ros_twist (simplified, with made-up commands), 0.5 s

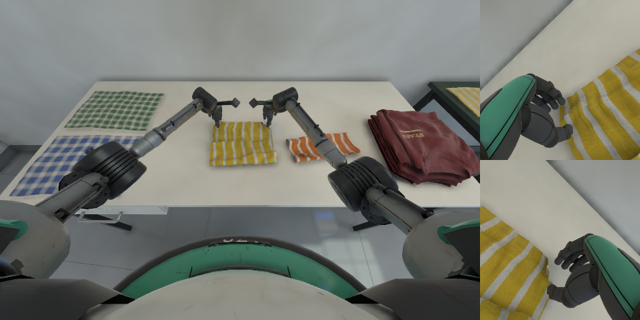R 652 -126 841, 0 -1 -100, 100 8 0, 35, tips 15 22 124, 21 72 125, 4 72 126, -12 72 121, -28 75 109. L 651 100 837, -1 1 -100, -100 2 1, 34, tips 15 -22 124, 21 -72 125, 4 -71 125, -12 -72 122, -27 -74 109. Base. Head 0 54. Camera 94 0 1368, 54 0 -84, 0 -100 0

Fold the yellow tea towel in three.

right_twist: {linear: {x: 0.014, y: 0.003, z: 0.002}, angular: {x: 0.00, y: -0.03, z: 0.00}}
right_gripper: {position: 0.036}
right_thumb: {thumb_x: 0.000, thumb_y: 0.000, thumb_z: 0.000}
right_index: {index_x: 0.000, index_y: 0.000, index_z: 0.000}
right_middle: {middle_x: 0.000, middle_y: 0.000, middle_z: 0.000}
right_ring: {ring_x: 0.000, ring_y: 0.000, ring_z: 0.000}
right_little: {little_x: 0.000, little_y: 0.000, little_z: 0.000}
left_twist: {linear: {x: 0.017, y: 0.000, z: 0.000}, angular: {x: -0.01, y: -0.02, z: 0.02}}
left_gripper: {position: 0.035}
left_thumb: {thumb_x: 0.000, thumb_y: 0.000, thumb_z: 0.000}
left_index: {index_x: 0.000, index_y: 0.000, index_z: 0.000}
left_middle: {middle_x: 0.000, middle_y: 0.000, middle_z: 0.000}
left_ring: {ring_x: 0.000, ring_y: 0.000, ring_z: 0.000}
left_little: {little_x: 0.000, little_y: 0.000, little_z: 0.000}
cmd_vel: {linear: {x: 0.000, y: 0.000}, angular: {z: 0.000}}
head: {pan: 0.00, tilt: 0.00}
